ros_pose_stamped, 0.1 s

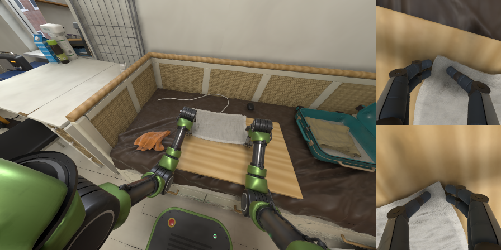R 653 -246 37, -1 0 -100, -98 20 1, 28, tips 0 -24 145, 12 22 146, -12 22 146. L 650 142 37, -1 0 -100, 99 15 -1, 29, tips 0 25 145, 12 -21 147, -12 -21 147. Base. Head 14 48. Camera 109 19 719, 65 16 -74, 24 -97 0
right_pose: {position: {x: 0.6529, y: -0.2458, z: 0.0367}, orientation: {x: 0.631, y: -0.776, z: -0.005, w: 0.004}}
right_gripper: {position: 0.0284}
right_thumb: {thumb_x: 0.0000, thumb_y: -0.0238, thumb_z: 0.1452}
right_index: {index_x: 0.0115, index_y: 0.0217, index_z: 0.1464}
right_middle: {middle_x: -0.0115, middle_y: 0.0216, middle_z: 0.1464}
left_pose: {position: {x: 0.6502, y: 0.1425, z: 0.0367}, orientation: {x: -0.652, y: -0.758, z: 0.005, w: 0.004}}
left_gripper: {position: 0.0286}
left_thumb: {thumb_x: 0.0000, thumb_y: 0.0246, thumb_z: 0.1451}
left_index: {index_x: 0.0115, index_y: -0.0207, index_z: 0.1466}
left_middle: {middle_x: -0.0115, middle_y: -0.0214, middle_z: 0.1467}
base: {forward: 0.0000, left: 0.0000, turn_left: 0.000}
head: {pan: 0.243, tilt: 0.836}

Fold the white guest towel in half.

right_pose: {position: {x: 0.6517, y: -0.2455, z: 0.0328}, orientation: {x: 0.631, y: -0.776, z: -0.010, w: 0.008}}
right_gripper: {position: 0.0207}
right_thumb: {thumb_x: 0.0000, thumb_y: -0.0198, thumb_z: 0.1452}
right_index: {index_x: 0.0115, index_y: 0.0176, index_z: 0.1464}
right_middle: {middle_x: -0.0115, middle_y: 0.0166, middle_z: 0.1464}
left_pose: {position: {x: 0.6494, y: 0.1425, z: 0.0341}, orientation: {x: -0.653, y: -0.758, z: 0.008, w: 0.006}}
left_gripper: {position: 0.0206}
left_thumb: {thumb_x: 0.0000, thumb_y: 0.0206, thumb_z: 0.1451}
left_index: {index_x: 0.0115, index_y: -0.0157, index_z: 0.1466}
left_middle: {middle_x: -0.0115, middle_y: -0.0164, middle_z: 0.1467}
base: {forward: 0.0000, left: -0.0001, turn_left: 0.000}
head: {pan: 0.241, tilt: 0.837}
